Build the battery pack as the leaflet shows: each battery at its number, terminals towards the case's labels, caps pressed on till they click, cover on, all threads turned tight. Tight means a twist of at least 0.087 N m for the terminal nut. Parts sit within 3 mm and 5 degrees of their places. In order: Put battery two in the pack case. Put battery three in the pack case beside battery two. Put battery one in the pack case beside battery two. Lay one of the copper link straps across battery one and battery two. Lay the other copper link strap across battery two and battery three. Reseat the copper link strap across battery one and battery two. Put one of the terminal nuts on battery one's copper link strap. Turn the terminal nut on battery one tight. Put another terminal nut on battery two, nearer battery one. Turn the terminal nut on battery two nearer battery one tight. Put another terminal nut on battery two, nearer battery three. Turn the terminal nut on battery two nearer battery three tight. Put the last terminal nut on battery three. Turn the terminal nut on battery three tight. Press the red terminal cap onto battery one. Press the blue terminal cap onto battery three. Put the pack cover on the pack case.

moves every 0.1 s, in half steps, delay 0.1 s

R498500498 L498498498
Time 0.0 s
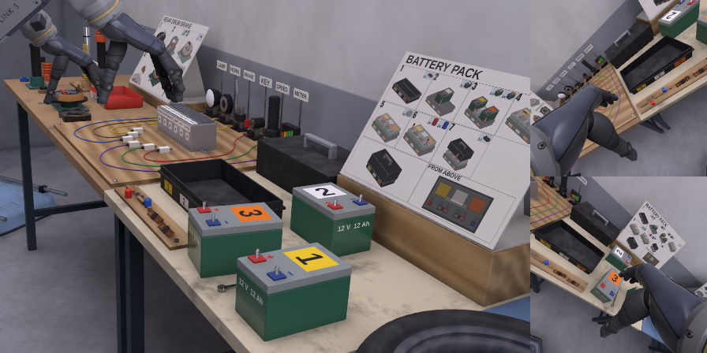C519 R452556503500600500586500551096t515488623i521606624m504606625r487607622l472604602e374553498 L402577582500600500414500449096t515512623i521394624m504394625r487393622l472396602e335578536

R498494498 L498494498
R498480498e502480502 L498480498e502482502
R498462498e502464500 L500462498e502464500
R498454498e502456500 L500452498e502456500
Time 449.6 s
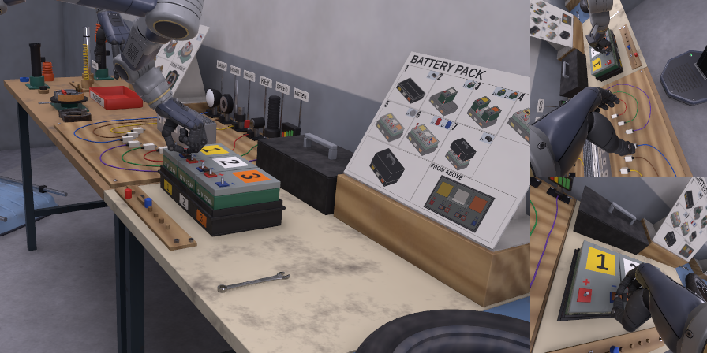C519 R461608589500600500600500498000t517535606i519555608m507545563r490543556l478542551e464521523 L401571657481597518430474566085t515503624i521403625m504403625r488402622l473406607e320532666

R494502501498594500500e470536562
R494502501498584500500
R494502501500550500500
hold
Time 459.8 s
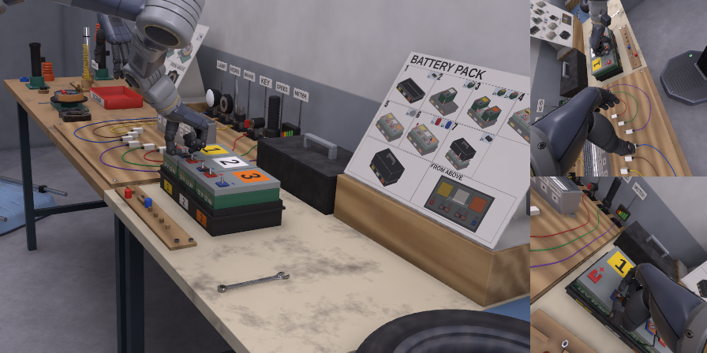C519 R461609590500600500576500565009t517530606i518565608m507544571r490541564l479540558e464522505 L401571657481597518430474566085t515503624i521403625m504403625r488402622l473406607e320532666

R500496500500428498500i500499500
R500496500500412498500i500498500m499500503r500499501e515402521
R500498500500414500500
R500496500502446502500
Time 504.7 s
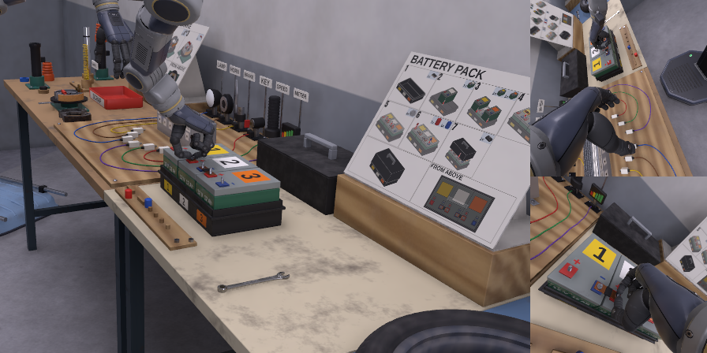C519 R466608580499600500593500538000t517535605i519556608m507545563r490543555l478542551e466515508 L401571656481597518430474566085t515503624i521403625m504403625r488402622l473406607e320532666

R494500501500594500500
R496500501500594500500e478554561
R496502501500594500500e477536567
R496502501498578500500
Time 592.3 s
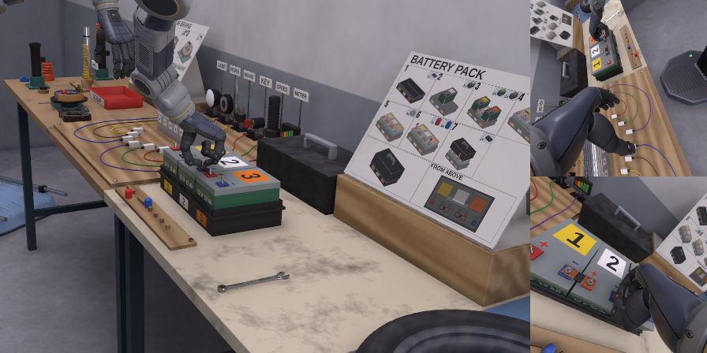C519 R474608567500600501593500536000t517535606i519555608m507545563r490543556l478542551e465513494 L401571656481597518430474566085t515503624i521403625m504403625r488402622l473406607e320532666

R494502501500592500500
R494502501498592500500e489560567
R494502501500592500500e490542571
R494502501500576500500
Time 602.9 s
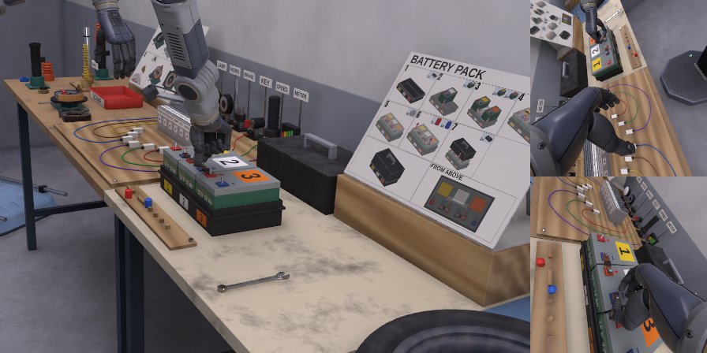C519 R473607568500600500507500600007t518531607i518564608m506543574r490540566l479539559e465494496 L401571657481597518430474566085t515503624i521403625m504403625r488402622l473406607e320533666

R497498504502400500500e507554517
R498500500500400500500e505574519 Le502502500
R498500498498400500500e504580537
R496500499498400500500e501572557
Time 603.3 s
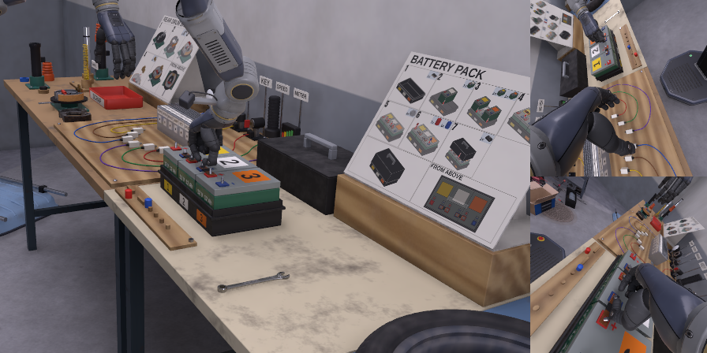C519 R473607569501600501435499576007t518531607i518564608m506543574r490540566l479539559e467503501 L401571657481597518430474566085t515503624i521403625m504403625r488402622l473406607e320533666

R496500501498400500500
R494504501498400500500
R494504501500400500500
R494506501500400500500e483522588
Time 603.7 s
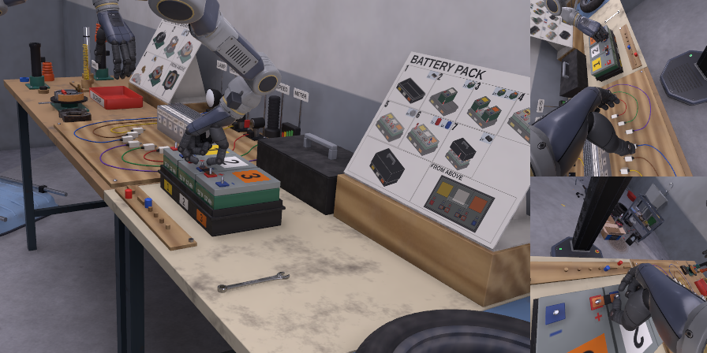C519 R473607568500600500401500510007t518531607i518564608m506543574r490540566l479539559e466513516 L401571657481597518430474566085t515503624i521403625m504403625r488402622l473406607e320533666

R496506501500428500500
hold
R498500500500494500500
hold
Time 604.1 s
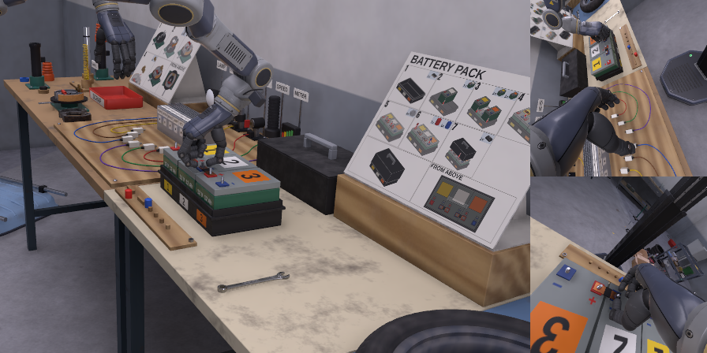C519 R473608569500600501408500460007t518531607i518564608m506543574r490540566l479539559e464516528 L401571657481597518430474566085t515503624i521403625m504403625r488402622l473406607e320533666

Ri500498500
Rt500504500i501495500
Ri501495500
Ri501495500
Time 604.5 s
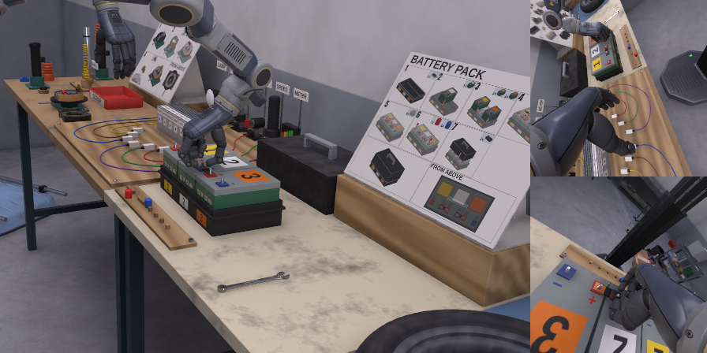C519 R473608569500600500408500460006t518532607i518562608m506543574r490540566l479539559e464516529 L401571657481597518430474566085t515503624i521403625m504403625r488402622l473406607e320533666

R498498498t500502500i501495500
Ri500495500
Rt500497500i500497500
Rt500500498i500498498
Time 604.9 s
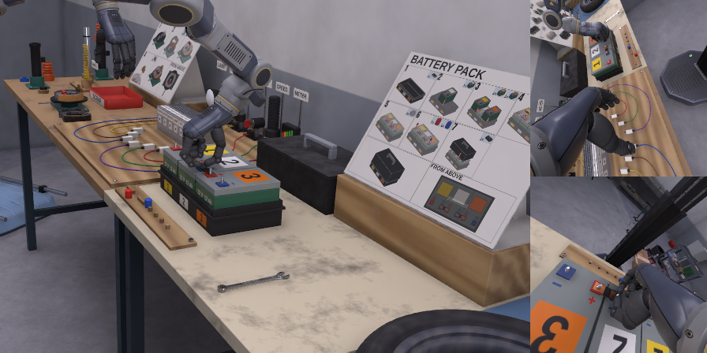C519 R472608569500600501408500460000t518535607i519556609m506543574r490540566l479539559e464516529 L401571657481597518430474566085t515503624i521403625m504403625r488402622l473406607e320533666

R498500498500502500500t500502498i500497497m500500497r500500498l500500498
R500500498500528500500r500500497l500500497
R502500498500566500500t500503499i501496498m500500497
R502500498500588500500t501504499i501495498m500500497r500500497l501500497
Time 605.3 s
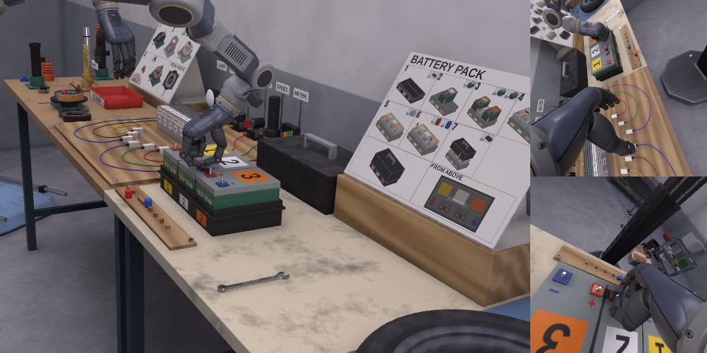C519 R472608569500600500403500475000t518535605i519556608m506543572r490540564l479539557e464516527 L401571657481597518430474566085t515503624i521403625m504403625r488402622l473406607e320533666

R502500498500592500500i501494498m500500497r500500497
R503500496500592500500t501505498i501494497m500500497l501501498
R501500496500594500500i501493497m500500497r500500497l500501498
R501500496500594500500m500500497l500501498
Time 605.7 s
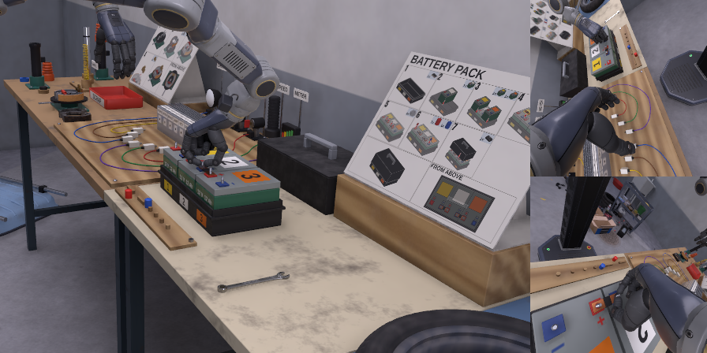C519 R473608569500600500410500543000t518535606i519556608m506543568r490540561l479540555e466516509 L401571657481597518430474566085t515503624i521403625m504403625r488402622l473406607e320533666

R501500494502594500500
R501500494502594500500t501506497m500500497r500501498l500501498
R499500494500594500500
R499500496500592500500
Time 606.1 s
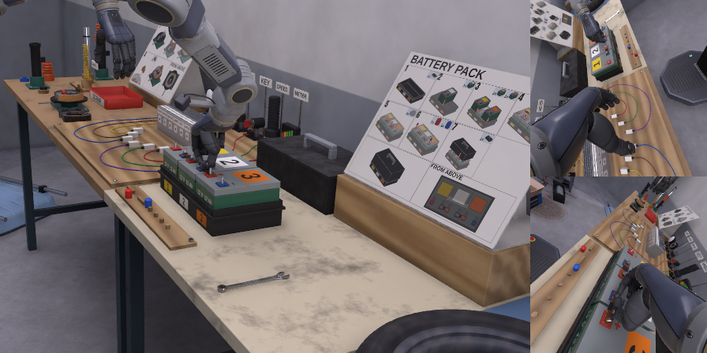C519 R474608569500600500459500591000t517535606i519555608m506543565r490541558l479541552e464512491 L401571657481597518430474566085t515503624i521403625m504403625r488402622l473406607e320533666

R497502495500592500500m500501499r500501498l500501499
R495502495500576500500
R495500495500552500500
R494500497502540500500m500501499r499501499
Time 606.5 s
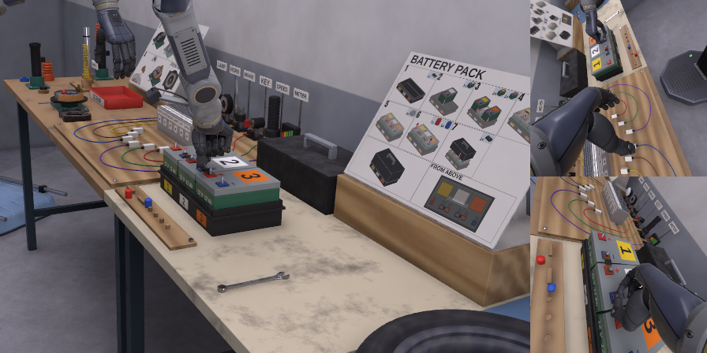C519 R474608568500600500519500598000t517535606i519555608m506544563r490542556l478542551e465499492 L401571657481597518430474566085t515503624i521403625m504403625r488402622l473406607e320533666

R494500497502536500500e505484533
R494500497500534500500e503492519
R494500497498548500500e503502517
R496500497500572500500e504524513
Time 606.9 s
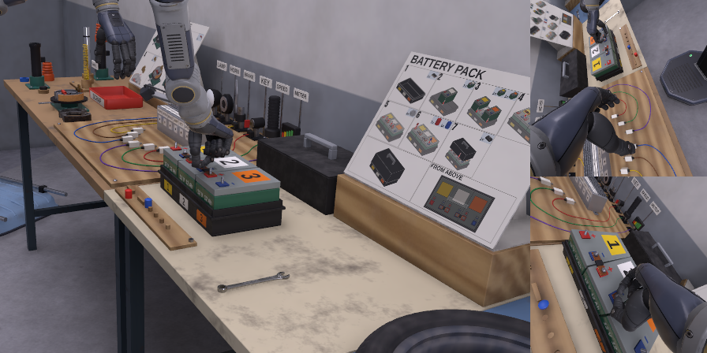C519 R474608568500600501547499588000t517535606i519555608m506545562r490543556l478542551e466494498 L401571656481597518430474566085t515503624i521403625m504403625r488402622l473406607e320533666

R494500497500586500500e502562490
R494502499498592502500e494610465
R492502499498592502500e489622482
R492502499500592502500e490598523
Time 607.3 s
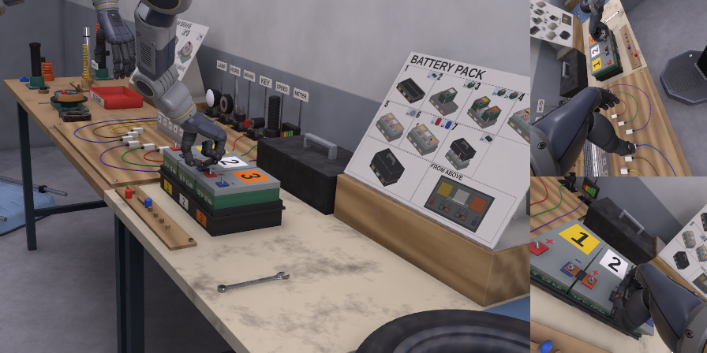C519 R474608567500600501594499534000t517535606i519555608m506545562r490543556l478542551e465514494 L401571656481597518430474566085t515503624i521403625m504403625r488402622l473406607e320533666

R492502499500592502500e492578551
R492502501498594502500e492566562
R492502501498594500500e489560567
R494502501500592500500e489544569
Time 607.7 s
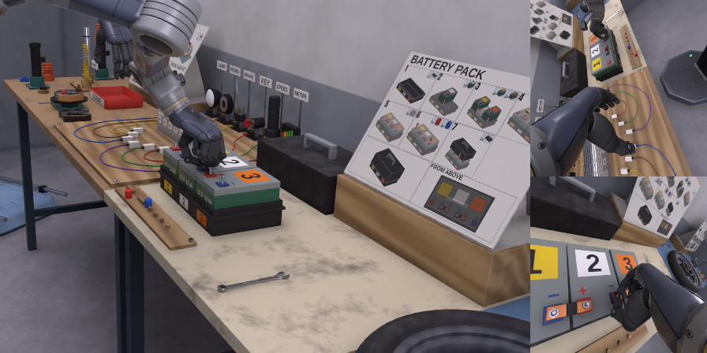C519 R473608567500600500596500473000t517535606i519555608m506545562r490543556l478542551e463525502 L401571657481597518430474566085t515503624i521403625m504403625r488402622l473406607e320533666

R493502503500570500500
R493502503500534500500
R496502501
hold
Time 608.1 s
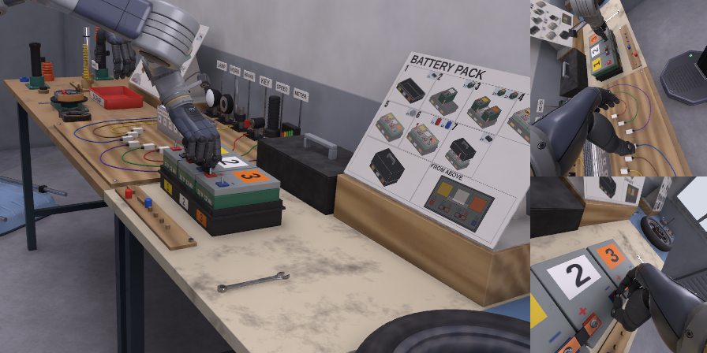C519 R473608567500600500577500436000t517535606i519555608m506545562r490543556l478542551e461532512 L401571657481597518430474566085t515503624i521403625m504403625r488402622l473406607e320533666

hold
Rt501503499i501497498
Rt499500500i500499500
Rt500498500i500501500
Rt500496501i499503500
Rt500495500i499504500
Rt500498500
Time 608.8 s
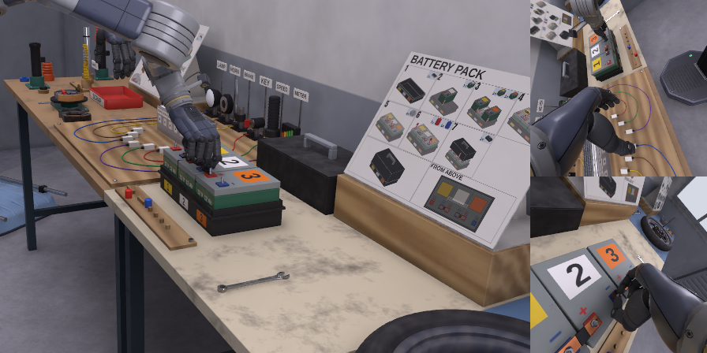C519 R473608567500600501577500437004t517533606i518557608m506545562r490543556l478542551e461532512 L401571657481597518430474566085t515503624i521403625m504403625r488402622l473406607e320533666

Ri499503500
Rt500501500i499503501
R500498498500482500500
R502496498500448500500i499503501e512468474
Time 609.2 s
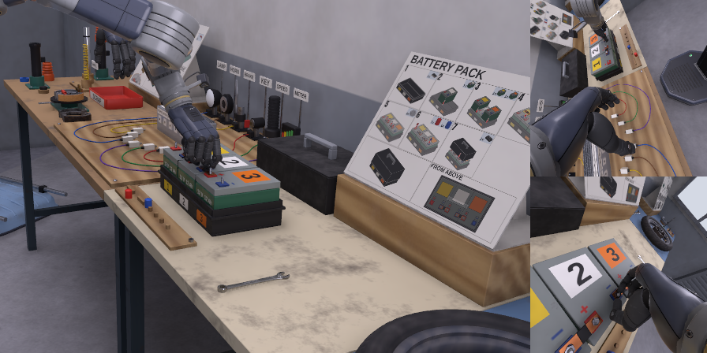C519 R472608568500600501578500438006t517532606i518560608m506545562r490543556l478542551e461532511 L401571657481597518430474566085t515503624i521403625m504403625r488402622l473406607e320533666

R503498496500426500500
R501500496500418500500i500502500m500499502r500499501l500499501e512452449
R501500496500416500500m500499505r500497503l500500503
R500500498500418500500i500500499m500499506l500500503e506446448
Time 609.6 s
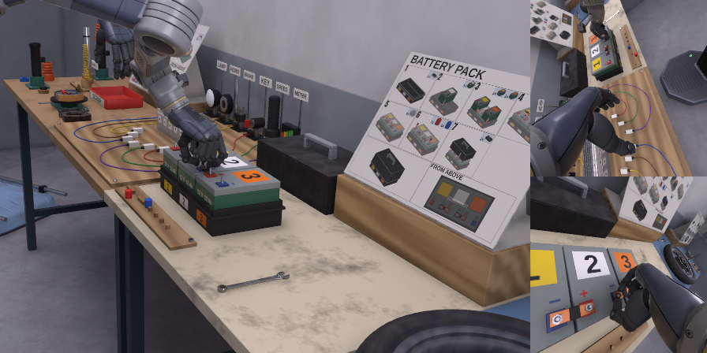C519 R473608568500600500598500481007t517532606i518562608m506545563r490542556l478542551e464524504 L401571657481597518430474566085t515503624i521403625m504403625r488402622l473406607e320533666

R500500500502418500500m500500506r500499505l500500503e504442454
R500500500502418500500m500500506l501498505e495458442
R498498498502436500500m500500502r501499504
R498498498502470500500m500500502r500500502l501499502
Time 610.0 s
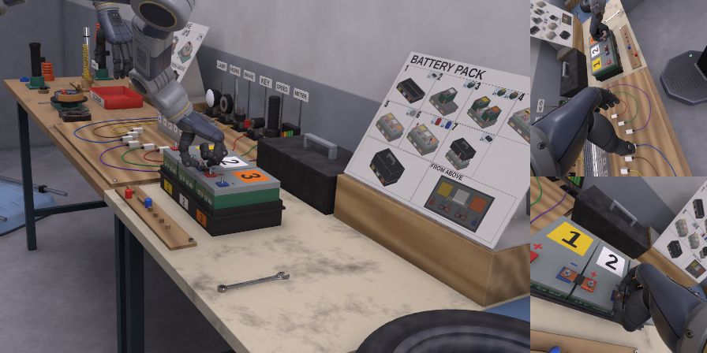C519 R473609567500600500588500548006t517532606i518562608m506544571r490540562l478540556e464512490 L401572657481597518430474566085t515503624i521403625m504403625r488402622l473406607e320533666

Rt501500500m500500502r500500502l500500502
Rr500500502
Rm500500502r500500502
R500498498m500500502l501499501
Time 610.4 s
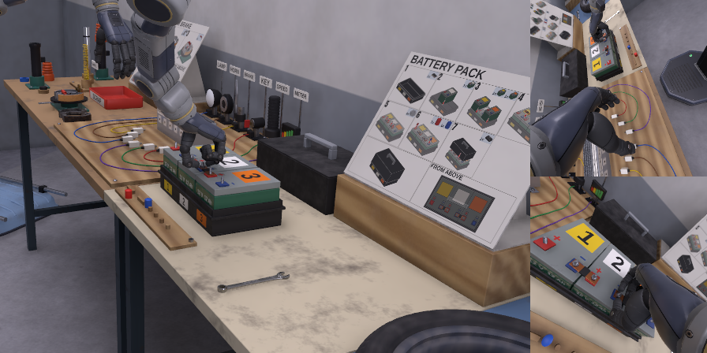C519 R473609567500600500584500555006t518532606i518562608m506543573r490540564l478540559e464511490 L401571657481597518430474566085t515503624i521403625m504403625r488402622l473406607e320533666

Rt500504500i501496500r500501502
Rt500505500i501495500r500501501
hold
Ri500495500
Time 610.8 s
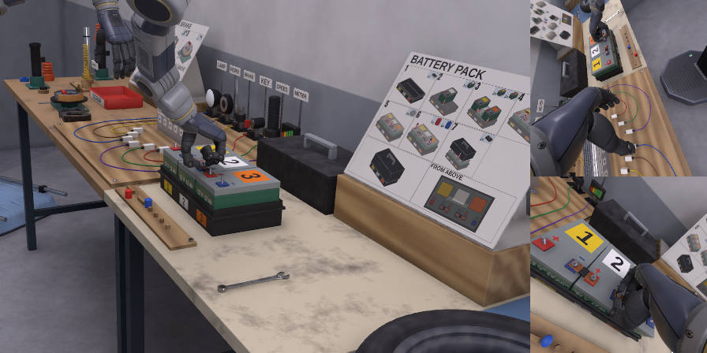C519 R473608567500600500584500554002t518535606i519560608m506543574r490540566l479539560e464511489 L401571657481597518430474566085t515503624i521403625m504403625r488402622l473406607e320533666

Ri500495500
Rt500500498i500497498m500500499
Rt501509494i502490493m500500497r500500498l500500498
Rt502517489i504484488r500500497
Rt502519488i504482487m500500497l501500497
R496502499500506500500t503521487i505480486m500500497r500500497
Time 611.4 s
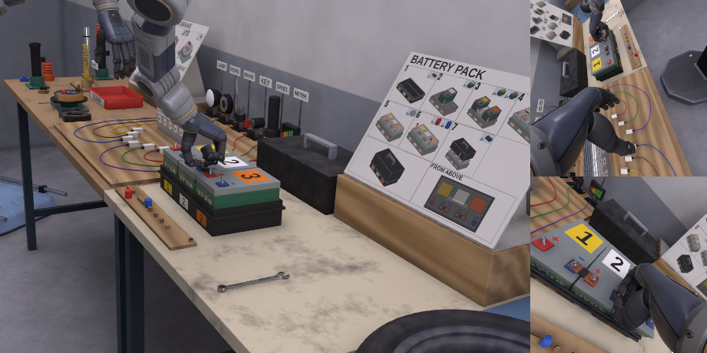C519 R474608567500600500584500554000t518536605i519557607m506543572r490540564l479539558e464511489 L401571657481597518430474566085t515503624i521403625m504403625r488402622l473406607e320533666

R496506499500512500500m500500497r500500497l501501497
R496506499500524500500m500500497
R496506499500534500500m500500497r500500497l500500498
R496506499500540500500m500500497l500500498
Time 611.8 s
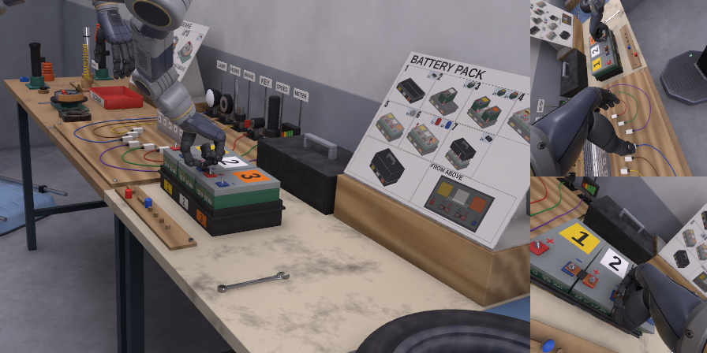C519 R473608568500600501590500543000t517536606i518557608m506544568r490540561l479540555e464516491 L401571656481597518430474566085t515503624i521403625m504403625r488402622l473406607e320533666

R496506497500540500500m500500497r500501497l500500498
R496506497500540500500
R496506497500540502500m500501497l500501498e499528530
R496506497498540502500
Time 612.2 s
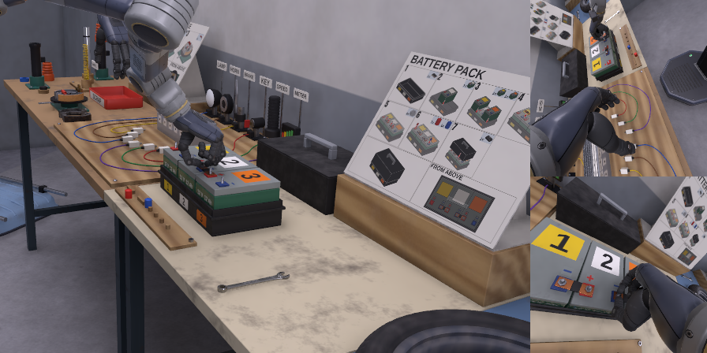C519 R473608568500600501598499518000t516536606i518557608m506544565r490541558l479540553e463522494 L401571657481597518430474566085t515503624i521403625m504403625r488402622l473406607e320533666

R496506497498540500500r499501499
R496506497500542500500
R496506497500542502500
R496506497500540502500r500501499l500501499e495524532
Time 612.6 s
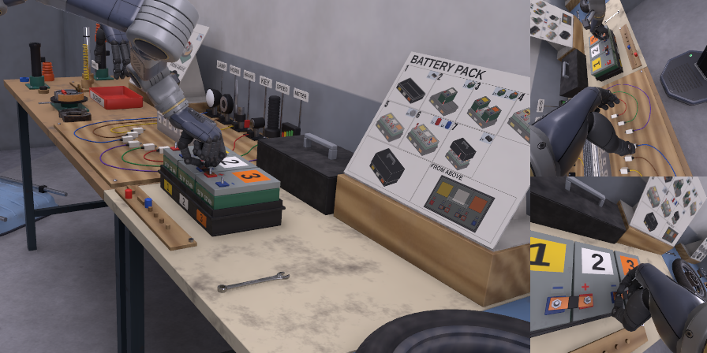C519 R473608567500600501599500488000t516536606i518557608m506545563r490542557l478541552e462528500 L401571657481597518430474566085t515503624i521403625m504403625r488402622l473406607e320533666

R496506499500540500500
R496506499500540500500
R494506497500538502500
R494506497500524502500
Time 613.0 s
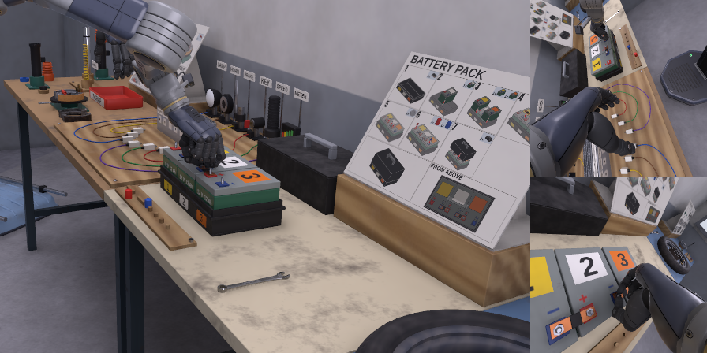C519 R473608568500600501591500459000t515536606i518557608m506545563r490542556l478542551e461533505 L401571657481597518430474566085t515503624i521403625m504403625r488402622l473406607e320533666

hold
hold
R496506497500502500500t505516491i504484490r500501500
Rt502506497i501494497r500501500
Rt500499500i500501500r500499500
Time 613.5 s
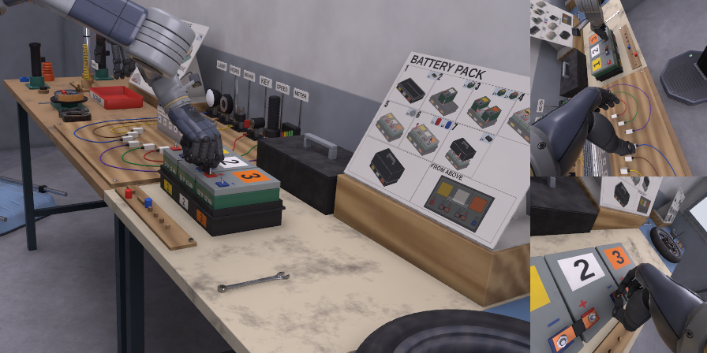C519 R473608567500600501586500450000t515536606i518557608m506545563r490543556l478542551e460535507 L401571657481597518430474566085t515503624i521403625m504403625r488402622l473406607e320533666

Rt500498500i500502500r500499500
Rt500496501i500504500
hold
Rt500498500i499504501
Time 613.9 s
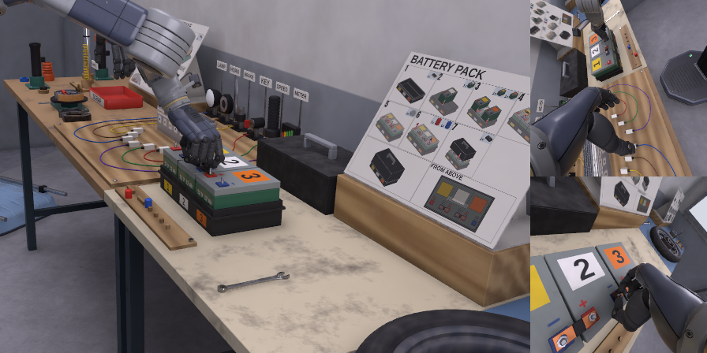C519 R473609567500600500586500449003t515534606i519558607m506545563r490542556l478542551e460535507 L401571657481597518430474566085t515503624i521403625m504403625r488402622l473406607e320533666

Ri499503502
Ri499503502
R500498498i499504503
R500496498500492500500
R503496496500458500500e510472473
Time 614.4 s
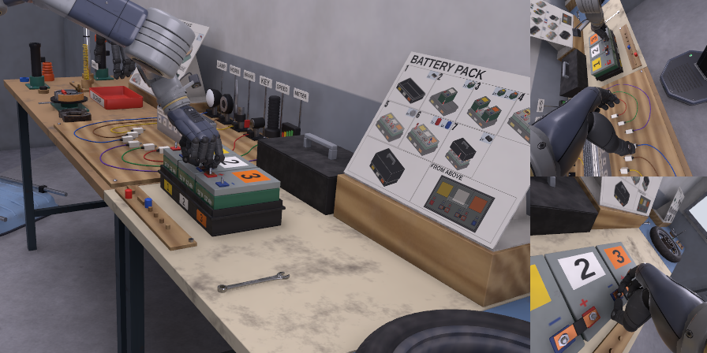C519 R473609568500600500586500449005t515533606i518560607m506545563r490542556l478542551e460535508 L401571657481597518430474566085t515503624i521403625m504403625r488402622l473406607e320533666

R505498497500422500500e517448448
R503498496500406500500i499503501e515438436
R501498496502404500500i500501499m500499503r500499502l500499501e509434435
R500500498502402500500t501500501i500499499m500499505r500500503l500499503
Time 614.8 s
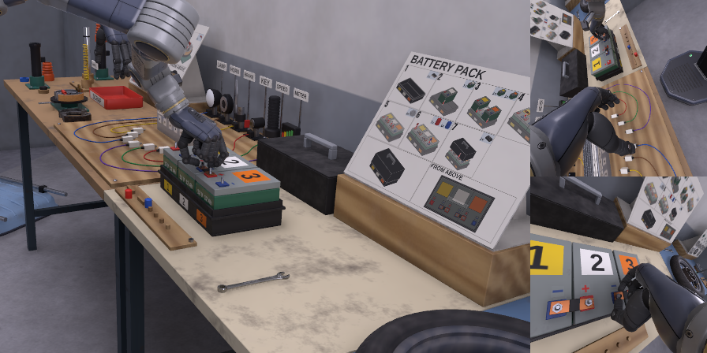C519 R473608568500600500600500496006t515533606i517563609m506545563r490542556l478542551e463526498 L401571657481597518430474566085t515503624i521403625m504403625r488402622l473406607e320533666

R500500500500402500500t502500501m500499507r500499504l501497504e504424454
R498498500500402500500m500500506r500499507l501499505
R500498500502410500500m500500506e504426488
R500498498502444500500m500500502l500500502
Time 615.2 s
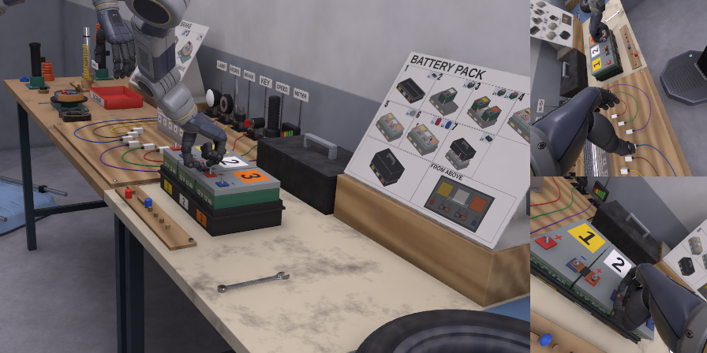C519 R474609568500600499577500564005t517532607i518562608m506543570r490541561l479539555e464510488 L401571656481597518430474566085t515503624i521403625m504403625r488402622l473406607e320533666

R498498498502480500500m500500502r500500502l500500502
R498498500m500500502r500500502
Ri500499499l500500502
R498498500500500500500i500498499
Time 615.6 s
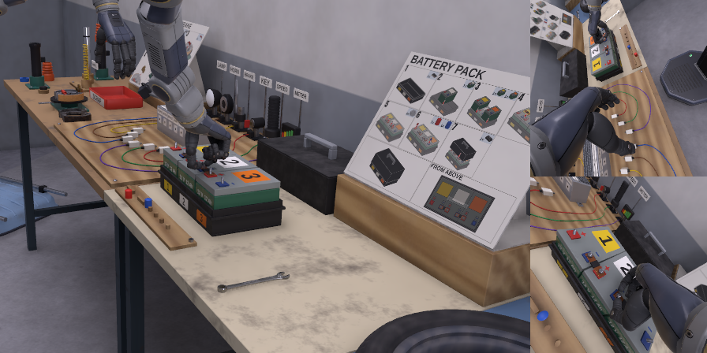C519 R474609568500600500558500581005t517533607i518563609m507543573r490540565l478539558e464504488 L401571657481597518430474566085t515503624i521403625m504403625r488402622l473406607e320533666

hold
Rt500504500i500499500l501500501
hold
hold
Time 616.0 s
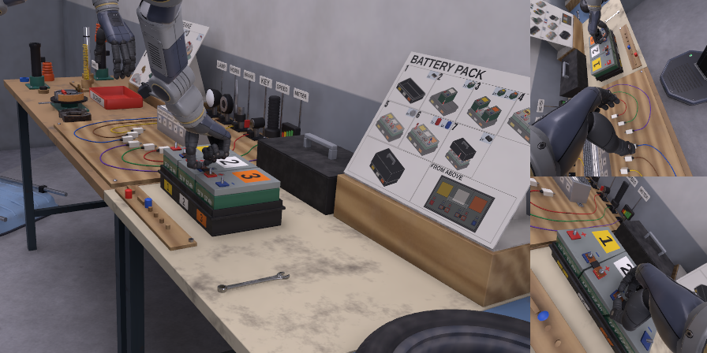C519 R473609568500600500558500581004t517533607i518561608m507543574r490540566l478539559e464504488 L401571657481597518430474566085t515503624i521403625m504403625r488402622l473406607e320533666

hold
Rt501501498i501496498m500500499r500500499l500500499
Rm500500498r500500498
Rt501501498i501496498r500500497l500500498
Rt500502498i500497499m500500498
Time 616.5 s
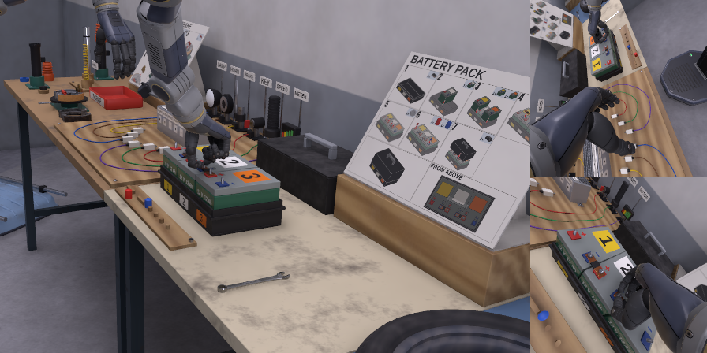C519 R473609568500600500558500581000t518536606i519559607m507543573r490540565l479539559e464504488 L401571656481597518430474566085t515503624i521403625m504403625r488402622l473406607e320533666

Rt500503498i500497499m500501498l500500498
Rt500504498i500497499r500501499
R500500498500502500500t501505498i501496499m500500498r500501498
R498504498500508500500t501506498i501495499
R498504498500520500500t501507497i501495498l500501499
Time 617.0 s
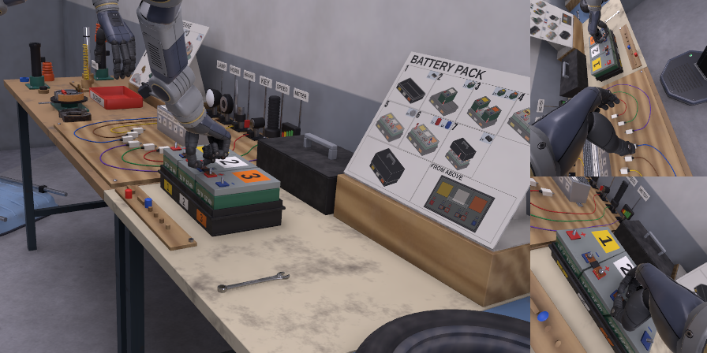C519 R474609568500600500559500580000t518536605i519557606m507544570r490541562l479539556e464504488 L401571657481597518430474566085t515503624i521403625m504403625r488402622l473406607e320533666

R498504498500532500500t501508497i501494498m500500499
R498504498500540500500t501509496i501493496e498536502
R498504498500542500500r500500499
R498504498498544500500t502510496i501492496m500500499l500500499
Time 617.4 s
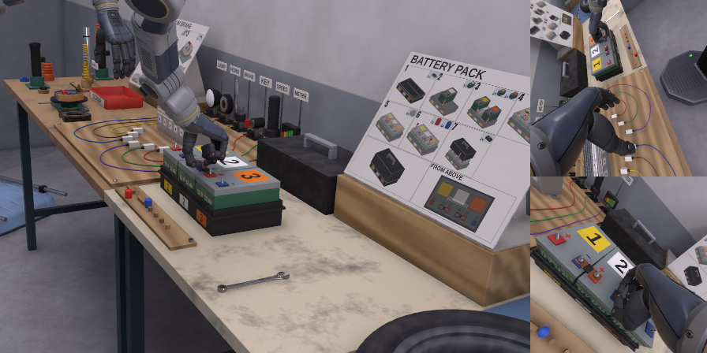C519 R473609568500600501577500564000t516536605i519557607m507543569r490541562l478540556e463510487 L401571656481597518430474566085t515503624i521403625m504403625r488402622l473406607e320533666

R499504496498544500500
R499504496500542500500t504511495i502490495r500500499e499536520
R499506494500542500500
R499506494500544500500t506512494i502489494m500501499
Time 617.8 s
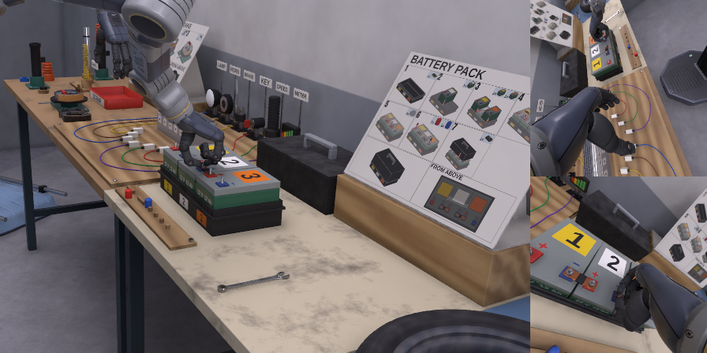C519 R473609568500600501593499536000t514536606i520557607m507543568r490541560l478540555e463518490 L401571657481597518430474566085t515503624i521403625m504403625r488402622l473406607e320533666

R499506496500544502500e497534528
R499506496498544502500t505514493i500488493m500500498r499501499l501500499
R497506495498544500500
R497504495500534500500t505515492i498488492m500500499r500501499
